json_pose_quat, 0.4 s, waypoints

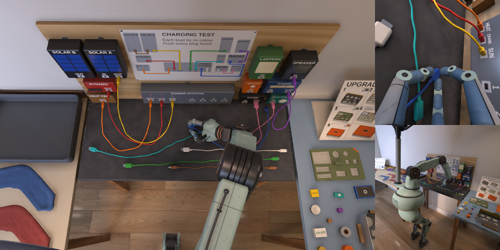R 582 45 778, 32 75 -59, 92 -8 39, 17, tips 0 -16 145, 13 7 144, -15 10 145. Base. Camera 172 38 1877, 35 3 -94, 9 -100 1
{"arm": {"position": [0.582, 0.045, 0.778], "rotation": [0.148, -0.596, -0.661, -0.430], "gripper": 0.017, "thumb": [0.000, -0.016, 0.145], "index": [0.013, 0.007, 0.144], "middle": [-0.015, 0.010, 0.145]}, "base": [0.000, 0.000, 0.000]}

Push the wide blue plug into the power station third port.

{"arm": {"position": [0.583, 0.045, 0.776], "rotation": [0.148, -0.596, -0.662, -0.430], "gripper": 0.000, "thumb": [0.000, -0.010, 0.143], "index": [0.005, 0.003, 0.141], "middle": [-0.006, 0.003, 0.141]}}
